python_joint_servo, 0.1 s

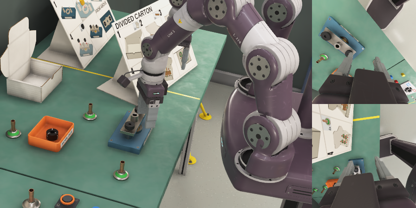R joints 20 -5 28 116 -1 41 75, 327 -286 190, -1 0 -100, -100 7 1, 64. L joints -36 16 30 95 -1 38 -118, 369 -34 132, 1 0 -100, -44 90 0, 64. Torso joints 703. Base. Camera 276 1213 948, 5 -85 -52, -98 -13 12
right.servo_j([0.342, -0.087, 0.496, 2.021, -0.011, 0.719, 1.308])
right.gripper.move(0.064)
left.servo_j([-0.629, 0.275, 0.522, 1.666, -0.012, 0.672, -2.053])
left.gripper.move(0.064)
torso.move(0.703)
base.move(0.000, 0.000, 0.000)

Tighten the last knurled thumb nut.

right.servo_j([0.341, -0.088, 0.496, 2.023, -0.012, 0.718, 1.310])
left.servo_j([-0.616, 0.136, 0.552, 1.810, -0.006, 0.648, -1.721])
